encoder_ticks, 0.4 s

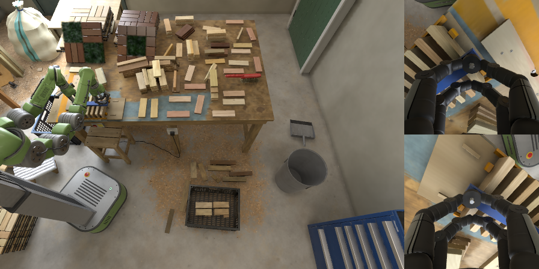R joints -24 36 22 45 134 129 3, 599 31 850, -1 0 -100, -90 44 0, 21, tips 18 -18 146, 18 19 146, -18 6 141, -18 -4 141. L joints -1 -11 66 54 126 141 27, 508 193 850, 0 0 -100, 16 99 0, 21, tips 18 18 146, 18 -19 146, -18 -5 141, -18 5 141. Torso joints 681. Base. Camera 127 -971 2091, 40 20 -89, 47 -88 2
1777,2460,2294,2556,3569,3515,2087,21,18,-18,146,18,19,146,-18,6,141,-18,-4,141,2041,1921,2802,2665,3478,3650,2354,21,18,18,146,18,-19,146,-18,-5,141,-18,5,141,681,0,0,2048

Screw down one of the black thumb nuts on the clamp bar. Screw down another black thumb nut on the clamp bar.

1789,2494,2235,2586,3566,3520,2500,6,18,11,132,18,-20,124,-18,-18,127,-18,20,126,2019,1862,2896,2605,3518,3595,1853,6,18,-10,132,18,20,124,-18,19,127,-18,-19,127,681,0,0,2048
